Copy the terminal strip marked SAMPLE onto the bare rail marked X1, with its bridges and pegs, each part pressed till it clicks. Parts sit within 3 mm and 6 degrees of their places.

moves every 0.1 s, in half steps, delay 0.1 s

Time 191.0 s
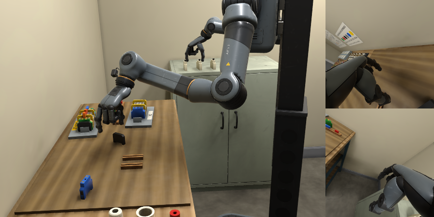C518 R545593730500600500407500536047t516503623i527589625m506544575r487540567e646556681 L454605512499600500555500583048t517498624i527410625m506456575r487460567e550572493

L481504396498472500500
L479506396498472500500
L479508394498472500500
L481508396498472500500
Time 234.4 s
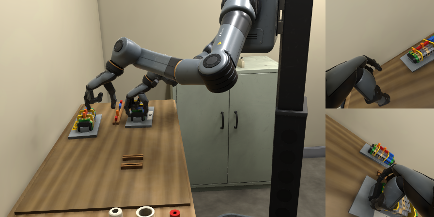C518 R470621589500600499401500516033t517511623i526576625m506544575r487540567e560572650 L444592533500600500599500516046t516497623i527411625m506456574r487460566e539554479

Rt500509500i499492499m500500497r500500497
Rt501516499i499487498
Rt501516498i499486497m500500497r500500497
Rt501518498i499484497m500500497r500500497
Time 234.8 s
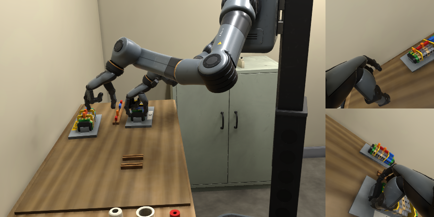C518 R470621588500600499401500516031t517513624i526575625m506544572r487540564e560572650 L444592533500600500599500516046t516497623i527411625m506456574r487460566e539554479

Rm500500497r500500497 L500500500
Rm500500497r500500497
Rm500500497r500500497
hold
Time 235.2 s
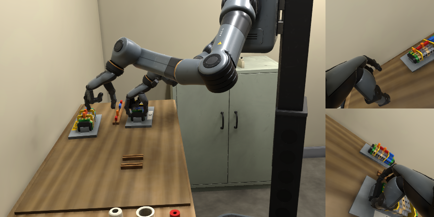C518 R470621588500600499401500516030t516513624i526575625m506544568r487540560e560572650 L444592533500600500599500516046t516497623i527411625m506456574r487460566e539554479

Rm500500497r500501497
hold
Rt502517498m500500497
Rm500501498r500501499
R500502502
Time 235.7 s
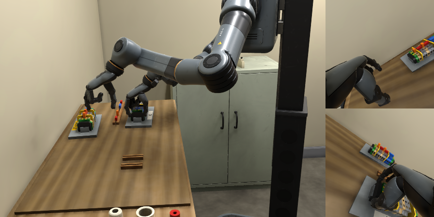C518 R470621588499600499401500516031t516513624i526575625m506545564r487542557e560572650 L444592533500600500599500516046t516497623i527411625m506456574r487460566e539554479

hold
hold
R500498502
R500496502
R500496502
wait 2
